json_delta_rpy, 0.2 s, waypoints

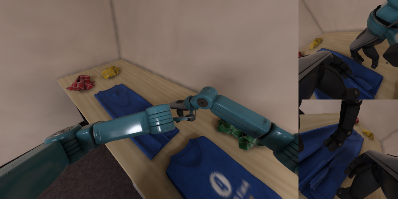R 563 -128 883, 1 1 -100, 73 68 2, 36, tips 15 21 124, 21 72 125, 4 73 126. L 484 -74 933, 9 -29 -95, -97 -25 -2, 36, tips 15 -21 124, 21 -72 125, 4 -72 126. Base. Head 0 40. Camera 164 0 1344, 77 0 -64, 0 -100 0

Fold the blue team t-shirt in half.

{"right": {"position": {"x": -0.2, "y": 0.1, "z": -0.4}, "thumb": {"thumb_x": -0.1, "thumb_y": 0.3, "thumb_z": 0.1}, "index": {"index_x": 0.0, "index_y": 0.5, "index_z": 0.8}, "middle": {"middle_x": 0.0, "middle_y": 0.8, "middle_z": -0.5}}, "left": {"position": {"x": -35.6, "y": -2.9, "z": -28.3}, "rotation": {"roll": 3.8, "pitch": 6.8, "yaw": 5.2}, "thumb": {"thumb_x": 0.1, "thumb_y": 0.4, "thumb_z": -0.2}, "middle": {"middle_x": 0.0, "middle_y": -0.7, "middle_z": 0.1}}}
